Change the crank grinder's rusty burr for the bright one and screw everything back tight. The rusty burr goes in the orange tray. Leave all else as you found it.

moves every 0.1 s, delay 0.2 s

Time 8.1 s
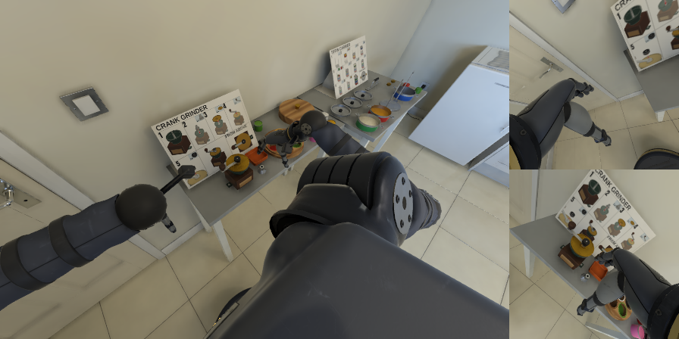C550 R514632374500600500419500559096t515488623i521606624m504606625r487607622l472604602e589600306 L433618309500600500581500441096t515512623i521394624m504394625r487393622l472396602e394565240

hold
B501500496
B503500486
B507500473
R501500501 B510500460
R501501501 B513499449
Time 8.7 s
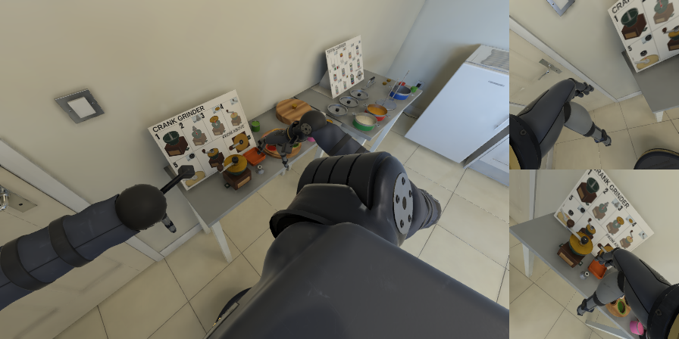C550 R514632374500600500419500559096t515488623i521606624m504606625r487607622l472604602e589600307 L433618309500600500581500441096t515512623i521394624m504394625r487393622l472396602e394565240

L501500502 B516499440
R501500500 B517499434
B518499429
B519499426
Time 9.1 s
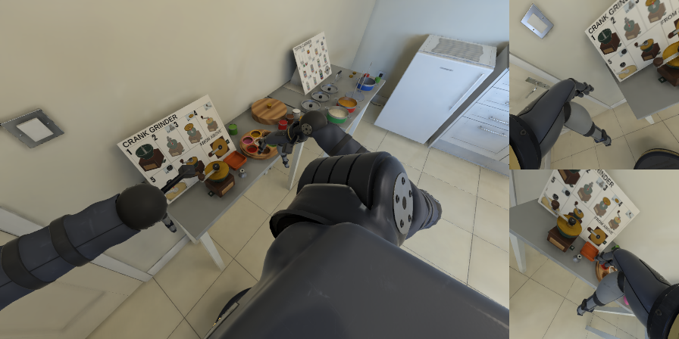C550 R515632374500600500419500559096t515488623i521606624m504606625r487607622l472604602e590600306 L434618309500600500581500441096t515512623i521394624m504394625r487393622l472396602e394565240

B519499427
B518499430
B516499435
B514499443
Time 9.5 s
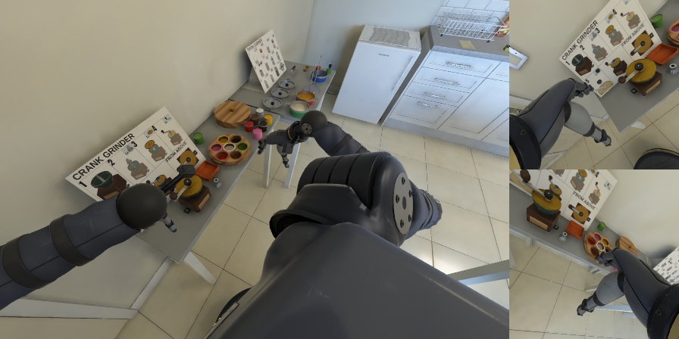C550 R515632374500600500419500559096t515488623i521606624m504606625r487607622l472604602e590600306 L434618309500600500581500441096t515512623i521394624m504394625r487393622l472396602e394565240

B512499453
B510499465
B506500478
R498500500 L499500498 B502500491
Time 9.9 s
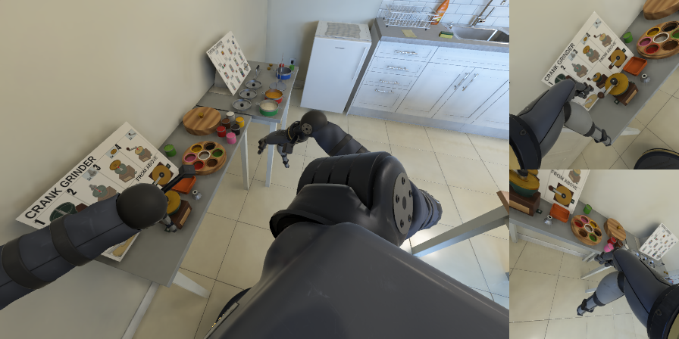C550 R515632374500600500419500559096t515488623i521606624m504606625r487607622l472604602e589600306 L433618309500600500581500441096t515512623i521394624m504394625r487393622l472396602e394565240

R498499499
hold
hold
hold
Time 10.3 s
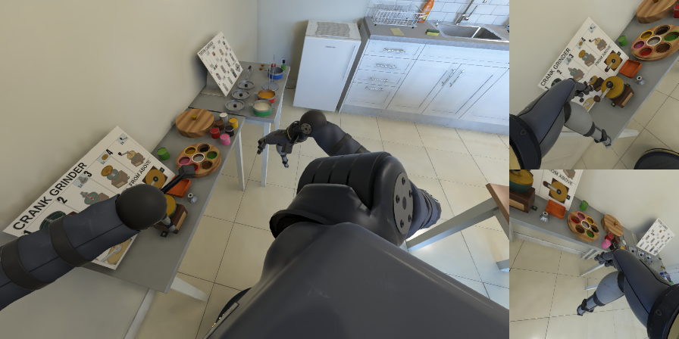C550 R514632374500600500419500559096t515488623i521606624m504606625r487607622l472604602e589600307 L433618309500600500581500441096t515512623i521394624m504394625r487393622l472396602e394565240

hold
Rm500499500
Ri498500500m500488501r500494501l500499500
Ri496500500m500457488r500467498l502482507
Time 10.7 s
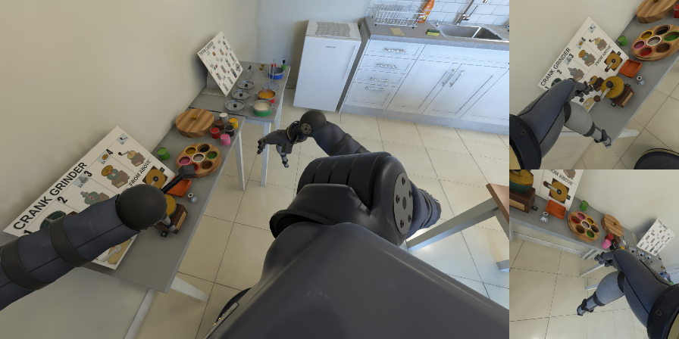C550 R514632374500600500419500559096t515488623i521606624m504606625r487607622l472604602e590600306 L433618309500600500581500441096t515512623i521394624m504394625r487393622l472396602e394565240

Ri495500500m502442464r502438474l505451500
Rm502457455r502445453l507438474
Ri498500500m502481466r503470452l505457455
Rl503485459
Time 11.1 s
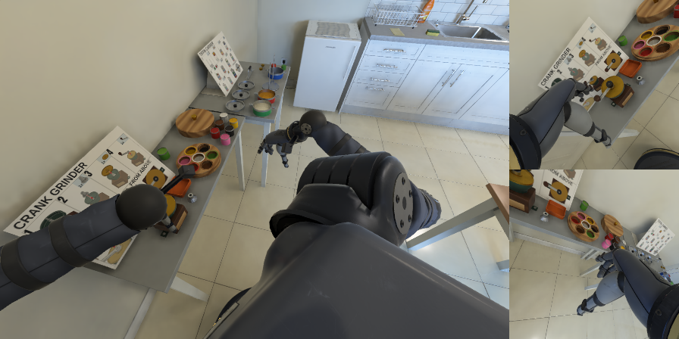C550 R514632374500600500419500559073t515488623i516605624m505548593r489546597l476554601e589600306 L433618309500600500581500441096t515512623i521394624m504394625r487393622l472396602e394565240

Rm500498493l500499480
Rm500499495l501500494
Rr500500498
Rl500501499 Li501500500r500507501l500501501
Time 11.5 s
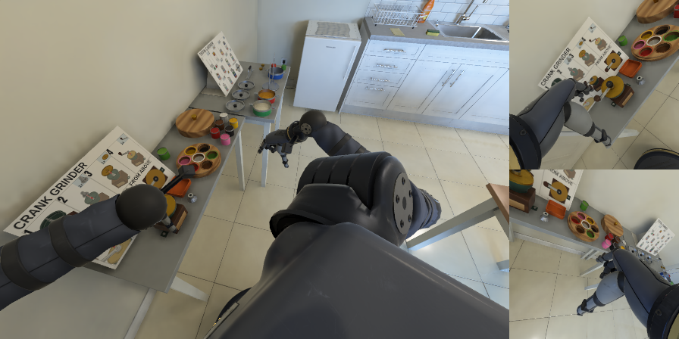C550 R514632374500600500419500559072t515488623i515605624m506544577r490539570l478539561e589600306 L433618309500600500581500441096t515512623i521394624m504394625r487393622l472396602e394565240

Rr500500498 Li502500500m501500500r500533498l502518507
Li502500500m502500500r502561474l505549500
Rr500500498 Lr502554453l507562474
Lr504530452l505543454
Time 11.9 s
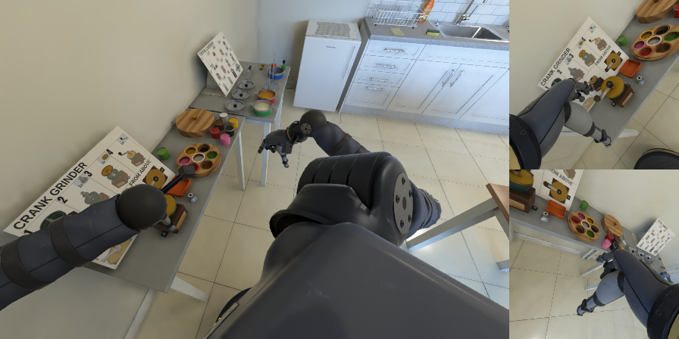C550 R514632374500600500419500559072t515488623i515606624m506543574r490539568l478539560e589600306 L433618309500600500581500441096t515512623i523395624m505394625r486431617l473418609e394565240

Rr500501499 Lr502507473
Lr500501492l501500480
Lr500500495
R496499498500501500500t500507502i500493502 L498501497500499500500t500493501i501511501m500508500l501500496
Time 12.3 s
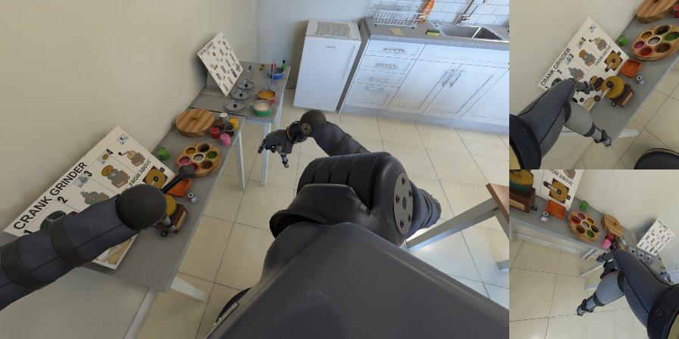C550 R514632374500600500419500559072t515488623i515606624m506543574r490540566l478539560e589600306 L433618309500600500581500441096t515512623i523394624m506394625r490460570l478461563e394565240

R489499495500503500500t500512501i500489501 L494503492500497500500t500488501i501515501m500512500r500500496
R479499491500505500500t500511501i500489501 L487506485500495500500t500488501i500513500m500512500l500500499
R467497487500507500500t500511500i500488500 L480510477500492500500t500487500i500511500m500512500
R458497483500510500500t500510500i500488500 L475512471500490500500t500488500i500512500m500512500
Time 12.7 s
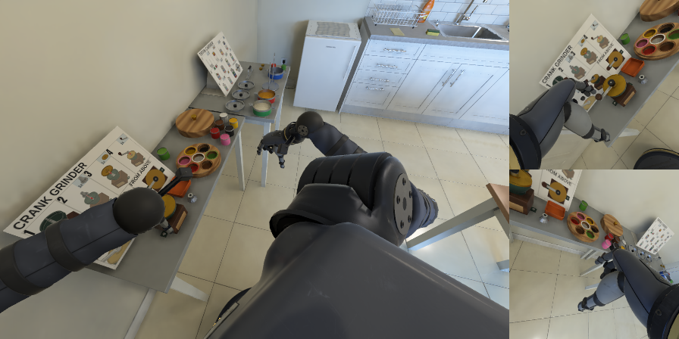C550 R509632372500600500422500563055t515499625i516594625m506543574r490540566l478539560e587602307 L430619306500600500583500445079t515501624i524409625m506405625r490460566l479461559e392566237

R454497482500511500500t500512500i500488500 L472513468500489500500t500487500i500505500m500512500e485505470
R453496482501511500500t500503500i500497500 L471514467500489500500t500495500i500505500m500505500e486503468
R454497481500511500500t501520498i501481498m500500498r500500498l501500498e460520522 L472515466500489500500t500496500m500505500e488505466
R454497481500511500500t500503500i500498500m500501500r501500500l501500500 L473514467500489500500t500497500i500503500m500502500e490505467
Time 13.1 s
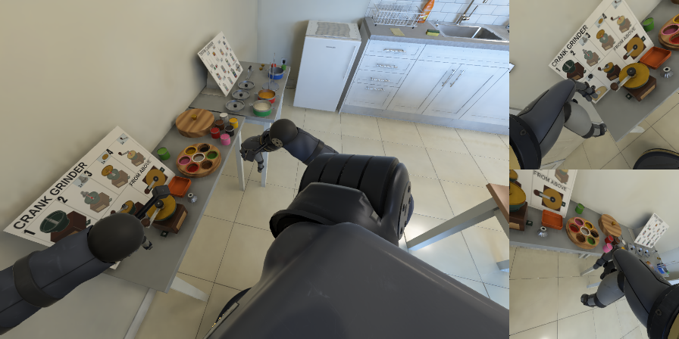C550 R493631365500600500431500573038t515509625i516582625m506543574r490540566l478539560e581606314 L420624294500600500590500457056t515488624i524418625m506418625r490460566l479461559e388568227

R453497481500511500500t499502500m500500501 L474512470499489500500t501480497i499511499m500510498r500499498l500500498
R453497481500511500500t499495500m500500501r500500501 L479510476499491500500t500496500i500503500m500503500r500499500l500500501
R454498482500511500500i499502500 L486508483500494500500t500504500i500498500m501499500r500500501l500500501
R454498482500511500500 L492504490500497500500
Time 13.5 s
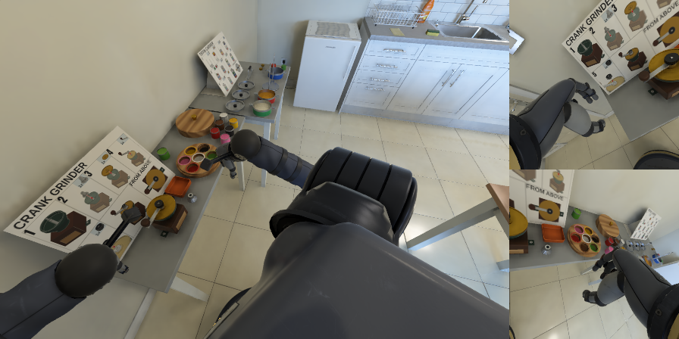C550 R472629357500600500445500584031t515515625i516578625m506544574r491540566l479539560e560615323 L409630280500600500596500472037t516477623i523426625m506424624r490460565l479461558e383570213

R453497481500511500500 L497501496m500497500
R453497481500511501500
R454497481500511501500
R454497481500510500500
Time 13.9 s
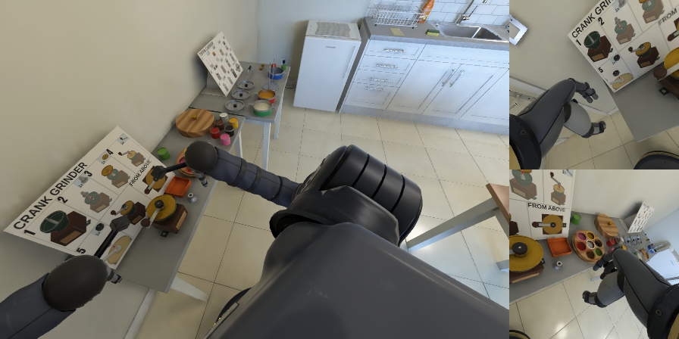C550 R448628347500600500463500593032t515514624i515579625m506543574r490540566l479539560e526623323 L406632276500600500597500476050t515486624i524421625m506421625r490460566l479461560e382571207

R454497481500510500500 L500500500
R454498481500511500500
R456501482500512500500
R463507485500511500500
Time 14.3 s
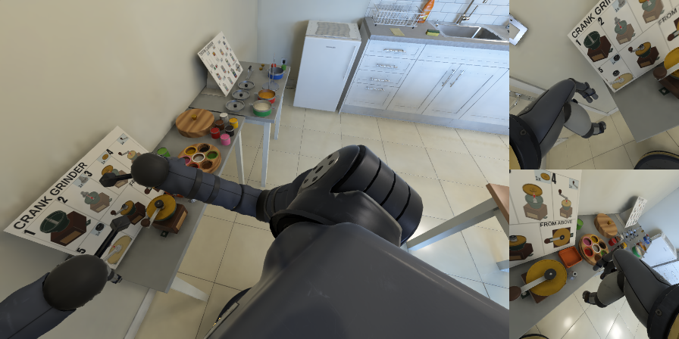C550 R428627339500600500479500598032t515514624i515579625m506543574r490540566l479539560e501622317 L406632276500600500597500476050t515486624i524421625m506420625r490460566l479461560e382571207

R474515489500510501500
R485520494500508501500
R494520498500506500500
R499514500
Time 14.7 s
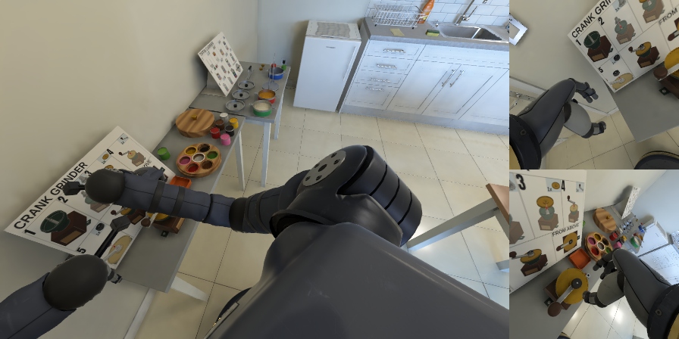C550 R416633334500600500494500600032t515514624i515579625m506543574r490540566l479539560e490620309 L406632276500600500597500476050t515486624i524421625m506420625r490460566l479461560e382571207

R500506500500501501500
hold
hold
hold
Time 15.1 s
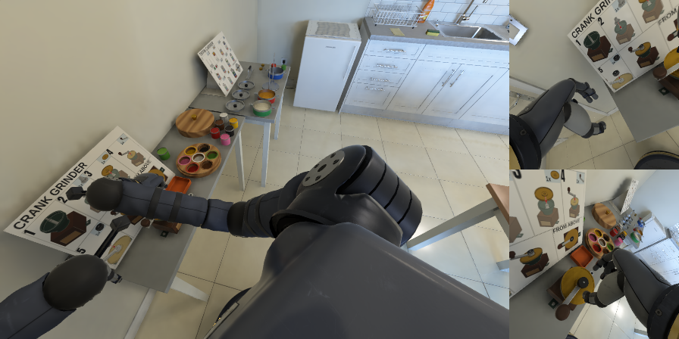C550 R415636334500600500497500600032t515514624i515579625m506543574r490540566l479539560e490620308 L406632276500600500597500476050t515486624i524421625m506420625r490460566l479461560e382571207

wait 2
R500506500t500506500i500495500
R500512500
R500517500i500495500
R500519500t500504500i500495500
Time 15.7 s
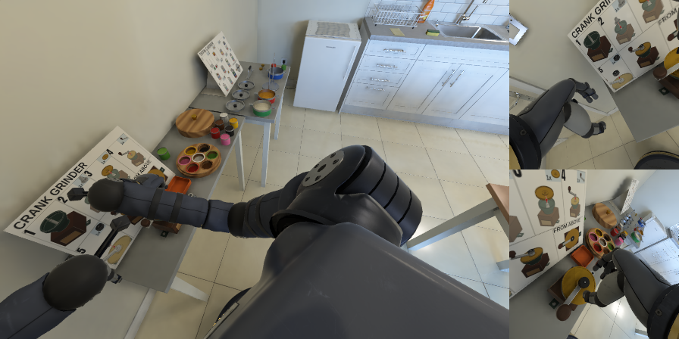C550 R415638334500600500497500600028t515517624i515577625m506543574r490540566l479539560e490621308 L406632276500600500597500476050t515486624i524421625m506420625r490460566l479461560e382571207

R500515500t500503500i500495500
R500511500t500503500i500495500
Rt500504500i500495500
Ri500495500
